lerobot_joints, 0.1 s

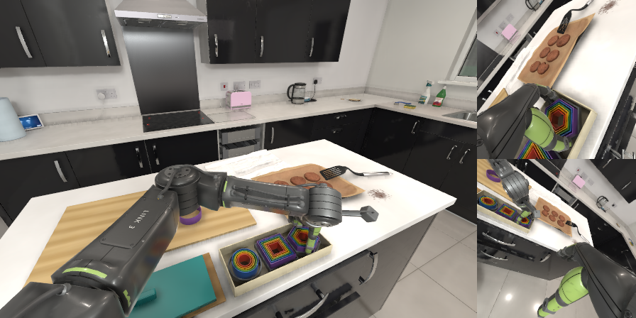R joints 84 55 -42 106 -87 96 -170, 449 -232 1197, 0 0 -100, 76 65 0, 96, tips 15 -12 123, 21 106 124, 4 106 125, -13 107 122, -28 104 102. L joints 87 25 -90 97 51 -93 96, 548 95 984, 0 1 -100, -91 -42 0, 73, tips 15 -2 124, 24 -90 125, 7 -90 125, -10 -42 56, -22 -42 51. Torso joints 441. Base. Camera 102 46 1439, 76 46 -46, 52 -86 0
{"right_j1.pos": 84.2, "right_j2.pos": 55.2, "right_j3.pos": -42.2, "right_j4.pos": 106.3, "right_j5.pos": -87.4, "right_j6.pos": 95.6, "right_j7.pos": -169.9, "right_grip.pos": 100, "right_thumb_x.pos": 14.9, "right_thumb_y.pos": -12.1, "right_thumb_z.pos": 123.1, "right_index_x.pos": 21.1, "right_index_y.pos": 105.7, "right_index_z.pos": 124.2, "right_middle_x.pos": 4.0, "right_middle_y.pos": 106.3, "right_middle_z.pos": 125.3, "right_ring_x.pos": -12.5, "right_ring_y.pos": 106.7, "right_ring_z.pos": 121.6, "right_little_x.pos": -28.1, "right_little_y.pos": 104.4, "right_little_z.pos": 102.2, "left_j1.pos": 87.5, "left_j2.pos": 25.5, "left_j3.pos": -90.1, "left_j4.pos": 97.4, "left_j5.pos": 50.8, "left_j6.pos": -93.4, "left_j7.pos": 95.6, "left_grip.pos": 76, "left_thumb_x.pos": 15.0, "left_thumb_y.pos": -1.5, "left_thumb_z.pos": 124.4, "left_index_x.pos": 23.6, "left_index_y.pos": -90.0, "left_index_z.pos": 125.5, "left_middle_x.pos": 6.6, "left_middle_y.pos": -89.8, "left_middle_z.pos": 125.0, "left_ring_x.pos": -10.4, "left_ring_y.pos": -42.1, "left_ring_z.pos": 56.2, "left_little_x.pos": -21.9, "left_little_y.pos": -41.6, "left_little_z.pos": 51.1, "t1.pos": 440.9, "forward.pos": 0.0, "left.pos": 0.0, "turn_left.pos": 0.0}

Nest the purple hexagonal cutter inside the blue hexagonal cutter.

{"right_j1.pos": 84.2, "right_j2.pos": 55.2, "right_j3.pos": -42.2, "right_j4.pos": 106.3, "right_j5.pos": -87.4, "right_j6.pos": 95.6, "right_j7.pos": -169.9, "right_grip.pos": 100, "right_thumb_x.pos": 14.9, "right_thumb_y.pos": -12.0, "right_thumb_z.pos": 123.1, "right_index_x.pos": 21.1, "right_index_y.pos": 105.6, "right_index_z.pos": 124.3, "right_middle_x.pos": 3.9, "right_middle_y.pos": 106.3, "right_middle_z.pos": 125.3, "right_ring_x.pos": -12.6, "right_ring_y.pos": 106.7, "right_ring_z.pos": 121.6, "right_little_x.pos": -28.2, "right_little_y.pos": 104.3, "right_little_z.pos": 102.2, "left_j1.pos": 87.5, "left_j2.pos": 25.5, "left_j3.pos": -90.1, "left_j4.pos": 97.4, "left_j5.pos": 50.8, "left_j6.pos": -93.4, "left_j7.pos": 95.6, "left_grip.pos": 81, "left_thumb_x.pos": 15.0, "left_thumb_y.pos": 1.4, "left_thumb_z.pos": 124.4, "left_index_x.pos": 23.6, "left_index_y.pos": -93.0, "left_index_z.pos": 125.5, "left_middle_x.pos": 6.6, "left_middle_y.pos": -92.8, "left_middle_z.pos": 125.0, "left_ring_x.pos": -10.6, "left_ring_y.pos": -42.3, "left_ring_z.pos": 55.8, "left_little_x.pos": -21.5, "left_little_y.pos": -41.7, "left_little_z.pos": 51.2, "t1.pos": 440.9, "forward.pos": -0.2, "left.pos": 0.0, "turn_left.pos": 0.0}
